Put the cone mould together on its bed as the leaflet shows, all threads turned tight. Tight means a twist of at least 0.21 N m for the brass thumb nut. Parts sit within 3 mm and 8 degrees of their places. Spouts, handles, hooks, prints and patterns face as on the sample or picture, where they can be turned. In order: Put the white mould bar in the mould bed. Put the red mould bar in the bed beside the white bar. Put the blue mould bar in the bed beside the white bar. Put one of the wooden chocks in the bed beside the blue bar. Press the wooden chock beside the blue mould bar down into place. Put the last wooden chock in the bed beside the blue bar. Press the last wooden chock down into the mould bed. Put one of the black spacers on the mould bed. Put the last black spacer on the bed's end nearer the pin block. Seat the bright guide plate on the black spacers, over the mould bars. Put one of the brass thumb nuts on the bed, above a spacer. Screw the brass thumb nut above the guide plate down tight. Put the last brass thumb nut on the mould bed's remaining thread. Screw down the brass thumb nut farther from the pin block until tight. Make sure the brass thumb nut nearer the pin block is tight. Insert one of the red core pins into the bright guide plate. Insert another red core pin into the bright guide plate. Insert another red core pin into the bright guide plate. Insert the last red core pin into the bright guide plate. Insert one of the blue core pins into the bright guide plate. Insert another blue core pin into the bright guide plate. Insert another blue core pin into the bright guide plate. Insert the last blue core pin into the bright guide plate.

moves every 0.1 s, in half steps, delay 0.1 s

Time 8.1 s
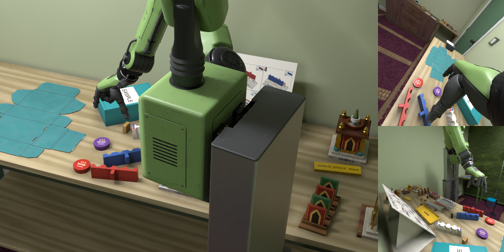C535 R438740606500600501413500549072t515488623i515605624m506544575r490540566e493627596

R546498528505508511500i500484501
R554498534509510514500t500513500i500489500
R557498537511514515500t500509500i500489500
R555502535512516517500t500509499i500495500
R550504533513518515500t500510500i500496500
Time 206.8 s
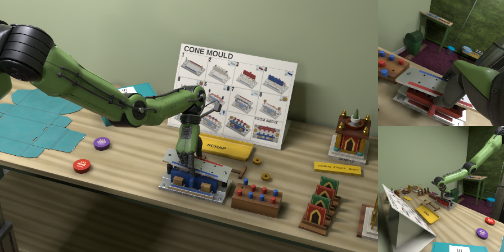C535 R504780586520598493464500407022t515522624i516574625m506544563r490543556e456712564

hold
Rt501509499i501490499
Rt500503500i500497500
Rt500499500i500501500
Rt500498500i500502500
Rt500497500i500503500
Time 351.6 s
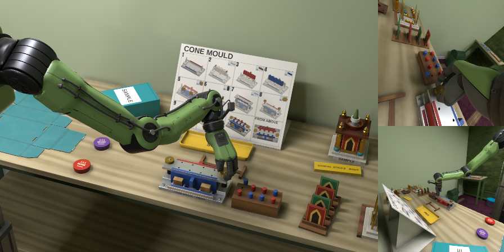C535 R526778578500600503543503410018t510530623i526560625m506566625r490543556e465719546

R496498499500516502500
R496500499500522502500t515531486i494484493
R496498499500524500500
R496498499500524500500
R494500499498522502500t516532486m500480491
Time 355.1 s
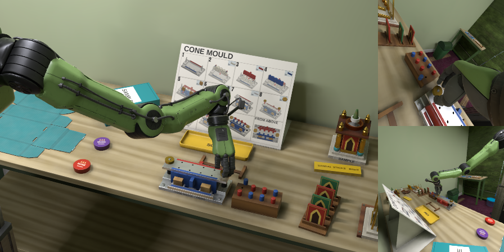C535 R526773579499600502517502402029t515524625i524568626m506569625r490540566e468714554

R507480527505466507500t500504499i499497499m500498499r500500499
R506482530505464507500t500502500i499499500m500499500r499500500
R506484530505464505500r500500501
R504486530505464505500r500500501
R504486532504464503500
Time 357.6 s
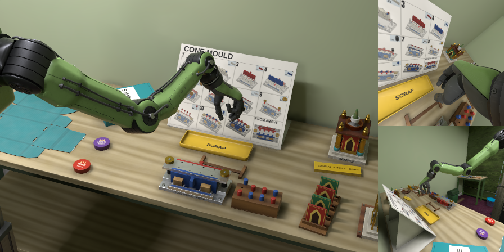C535 R529755622497599489596506527020t515529625i523564626m506565625r490540566e464714560

R495490537495468491500
R496492533497472492500
R497494525497478492500
R498496518497484494500
R498496512500490496500
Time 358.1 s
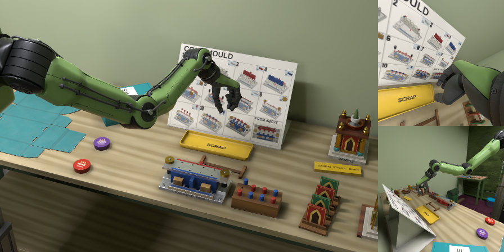C535 R528753631508599485585501552020t515529625i523564626m506565625r490540566e463714564

R499498506500494498500
hold
hold
B500500499
B500500491
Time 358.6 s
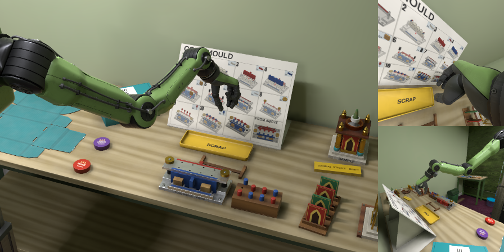C535 R528753632510598485583500556020t515529625i523564626m506565625r490540566e462714565

B500500476
B500500458
R501500496 B500500444
R501500496 B500500436
R501500498500502500500 B500500434
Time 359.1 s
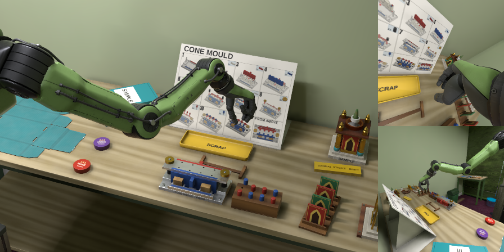C535 R541753608508598484590500545020t515529625i523564626m506565625r490540566e466714553

B500500435
B500500442
B500500453
R499498503 B500500468
R497498504 B500500485
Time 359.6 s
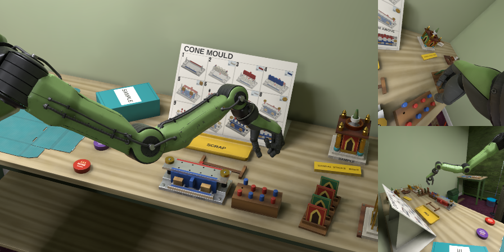C535 R554753568504598483597500524020t515529625i523564626m506565625r490540566e469713529

R497500506500498500500
hold
R500500500
hold
hold
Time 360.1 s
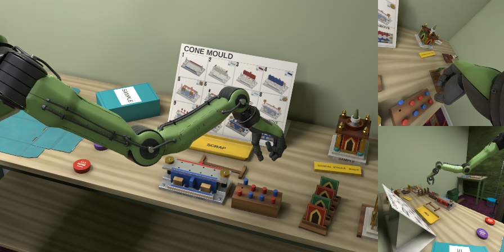C535 R555753566504598482597500523020t515529625i523564626m506565625r490540566e469714526

hold
hold
R500502500
R500512500e500512500
R500528500e500530500
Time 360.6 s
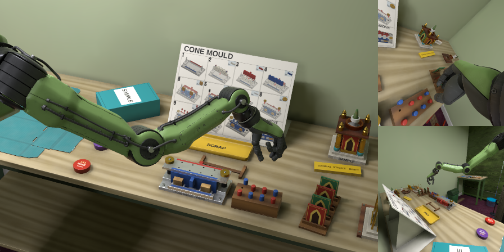C535 R555753566504598482597500523020t515529625i523564626m506565625r490540566e469714526

R498544501e500542500
R500552500e498544501
R500550500e498542501
R498542501e500540500
R498536501e500538500
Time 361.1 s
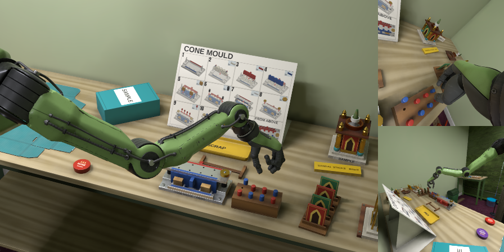C535 R555766566504598483597500523020t515529625i523564626m506565625r490540566e469724526

R500536500e500538500
R500536500e500538500
R500532500e502538499
R500520500e503534501
hold
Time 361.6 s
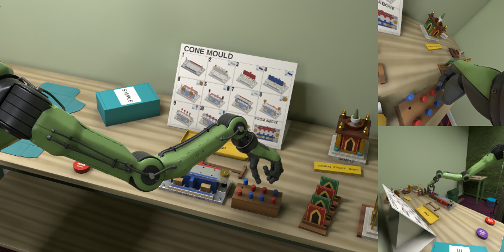C535 R554775566504598483597500523020t515529625i523564626m506565625r490540566e469734526

hold
hold
hold
hold
R499520498
R499536498
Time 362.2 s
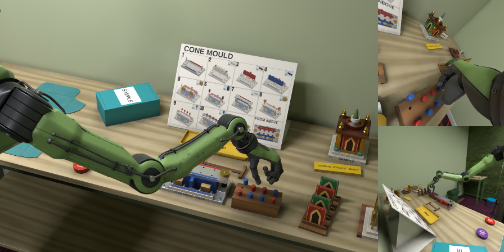C535 R555775566504598482597500523020t515529625i523564626m506565625r490540566e469736526

R499538498
R499530498500498500500
R500518500
hold
hold
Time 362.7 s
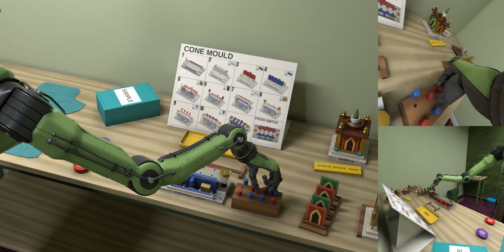C535 R554783565504598483597500524020t515529625i523564626m506565625r490540566e468737526

hold
Rt500505500i500495500m500496500
Ri500494500m500495500
Rt500506500i500494500m500495500
Rt500505500i500494500m500495500
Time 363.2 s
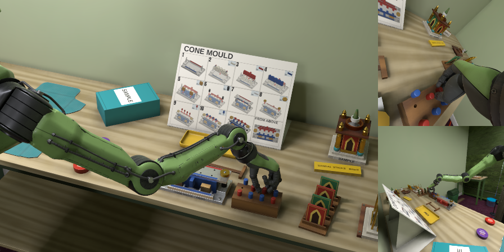C535 R555783565504598483597500524012t515533625i523559626m506561625r490540566e468737526

Rt500505500i500494500m500495500
Rt500501500i500496500m500499500
Rt500505498i500497499m500498499r500500498
Rr500500497
Rt500506498
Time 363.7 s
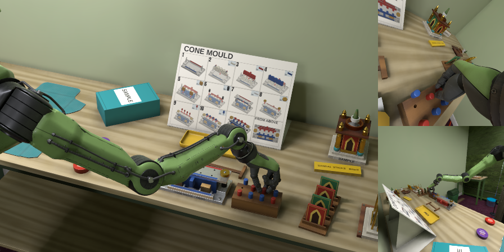C535 R555783566504598483597500524007t515535625i524555626m506559626r490540565e468737526

Rr500500497
hold
hold
R500482500500502500500i499498499r500501498
R500462500500504500500
R500450500500504500500
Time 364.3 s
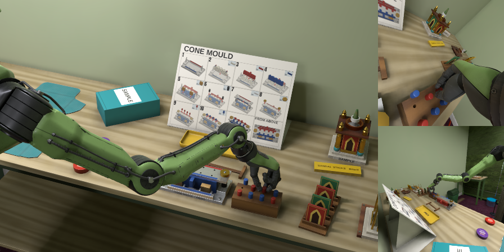C535 R555781565504598483597500524007t515536624i524555626m506559626r490541561e468737526

R496450502500504500500
R484448517500498500500
R468446538500490500500
R446456551499484498500
R431472557499478498500
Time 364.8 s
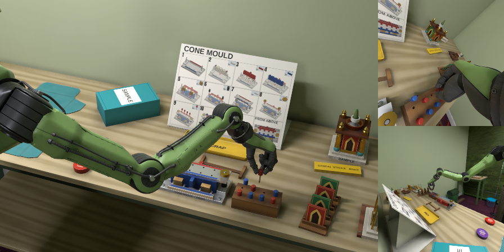C535 R550767571505598483596500526007t515536624i524556626m506559626r490541560e469736527

R419484557500474500500
R415490554500474500500
R411496550500474500500
R407496547500472500500
R404498542500472500500t501504499m500497498
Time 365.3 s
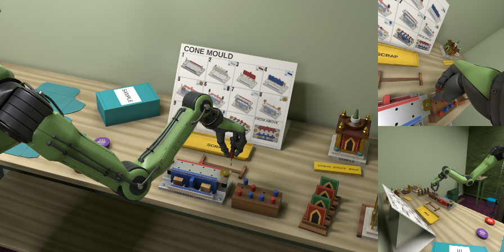C535 R528763585510598485587498549007t515536624i524556626m506559626r490541560e459745529

R402500534500472500500
R404500528500472500500
R407502525500472500500
R420508520501476502500
R433512515501480502500
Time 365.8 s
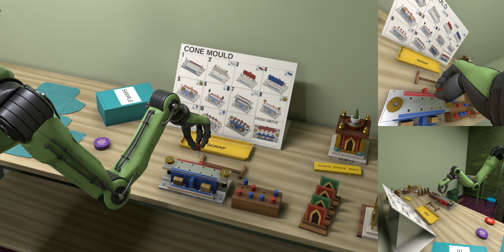C535 R503763593515598488571498570007t516536625i524556626m506558625r490541560e445755531

R451514510501484502500
R465514507499490503500
R481508503499494503500
hold
hold
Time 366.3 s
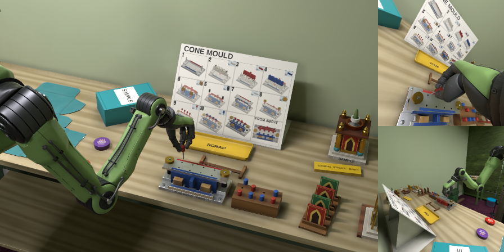C535 R493766594515598490564499577007t516536625i524556626m506558625r490541560e436759532

hold
R498504501502504504500
R498510501502508508500
R499514498501508506500
R500514500502506504500
R500514500501502502500
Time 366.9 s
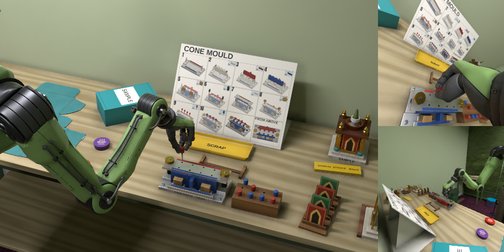C535 R492768594511599490567500574007t516536625i524556626m506558625r490541560e436759532

R498510501
R500506500
R500502500
hold
hold
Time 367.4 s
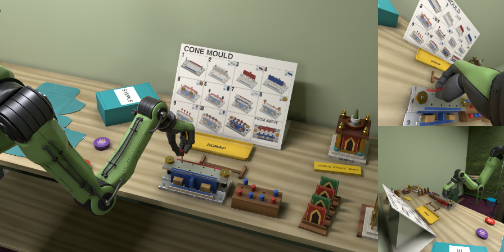C535 R492770594510599490568501574007t516536625i524556626m506558625r490541560e435760531

R500516500
R500530500
R499534498500498500500
R498528501m500499500
R498516501
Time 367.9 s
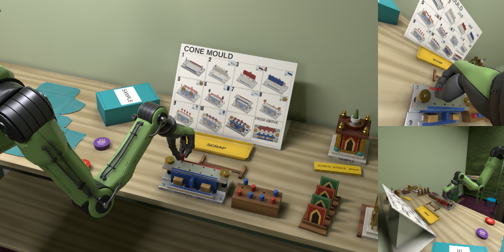C535 R492775594510599490567501574007t516536625i524556626m506558625r490541560e433761529

R500506500
hold
R500500500
Rt500503499
Rt500501500i500499500m500499500
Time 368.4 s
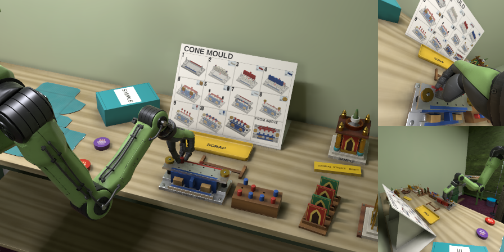C535 R492778594510599490567500574007t516536625i524556626m506559625r490541560e433761528

Rt500499500i500501500m500501500
Rt500498500i500502500m500502500
Rt500497500i500504500m500504500
Rt500496500i500505500m500505500
Ri500506500m500503500r500499503
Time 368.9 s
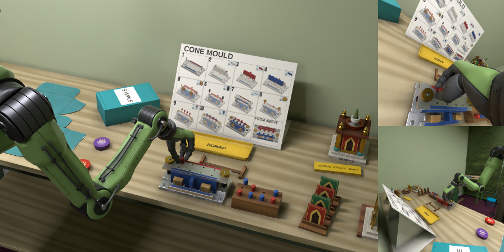C535 R492778594510599490567500574013t516533625i524558626m506562626r490541560e432761528

Rm500501500r500499504
Rm500499500r500499504
Rr500500503
Rt499500500
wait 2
R500478500t500499500m500501500
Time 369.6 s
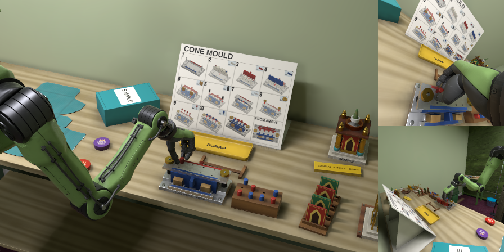C535 R492778594510599490567500574018t515530625i524564626m506563626r490540566e432761528

R504460498500502500500
R528460489497510499500
R557472479495516498500
R580482471495522498500
R590490465495526498500
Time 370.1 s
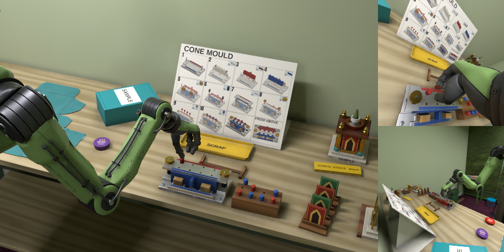C535 R498770592510599488572501570020t515529625i524564626m506564626r490540566e439758530

R593494462496528497500
R594494459496528497500
R593496457498526496500
R592500456498526496500
R587510454501526497500
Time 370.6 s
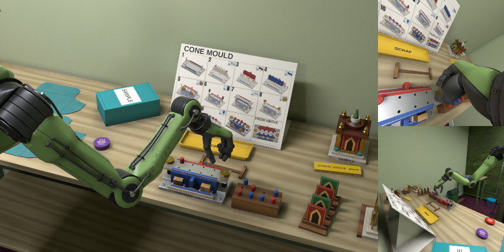C535 R523768582508598482587502549020t515529625i524564626m506564626r490540566e455749527

R581518457502524499500
R570524461504520498500
R555524466504516498500
R538522473502512499500
R525514480502508499500
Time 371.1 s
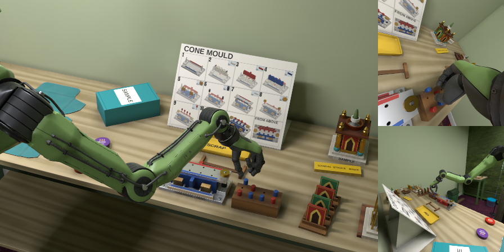C535 R543773571505598482595501530020t515529625i524564626m506564626r490540566e464742525

R512508489
R503502496
hold
hold
R501516497502500499500
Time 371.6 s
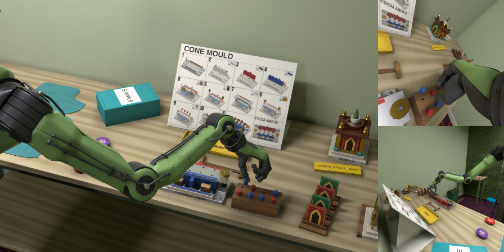C535 R546775569505598483596500526020t515529625i524564626m506564626r490540566e465741524

R500532496
R498536496
R500528500
R500516500500498500500
hold
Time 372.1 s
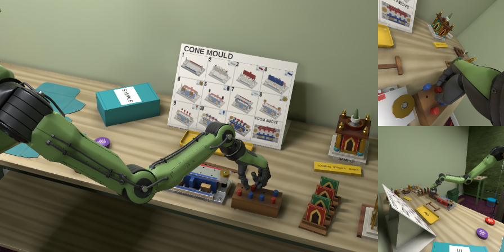C535 R547783568505599484596500527020t515529625i524564626m506564626r490540566e464743523

R498500501
hold
Rt500506500i500494500m500495500
Ri500493500m500494500
R500500500t500506500i500493500m500494500
Rt500506499i500493499m500494499
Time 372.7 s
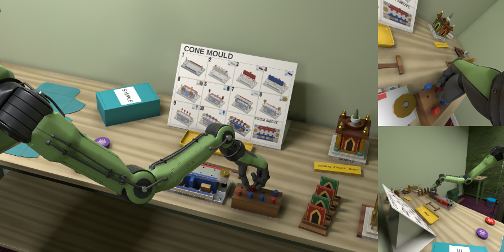C535 R546783568505598483596500527010t515534625i524558626m506560626r490540566e463743523

Rt500501499i500494499m500499499
Rt501505498i499497498m500498498r500500499
Rt501506498i499498499m500498499r500500497
Ri499499499
Rr500500497
